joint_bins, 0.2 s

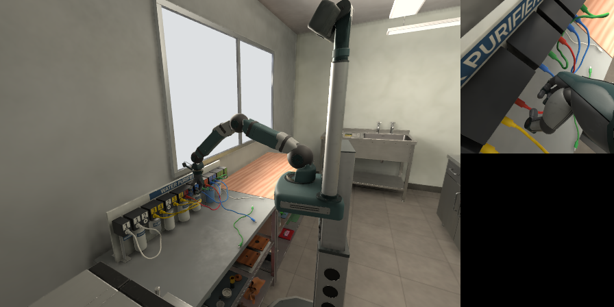R joints 8 58 74 46 97, 683 -54 199, 19 58 -79, -19 -77 -61, 16, tips 17 25 107, 17 69 108, 6 43 74. Torso joints 794. Base. Camera -6 1002 768, 37 -90 -25, -93 -37 -4

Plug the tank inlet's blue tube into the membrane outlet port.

131 113 151 111 100 42 128 128 128 128 128 128 128 128 128 128 128 128 128
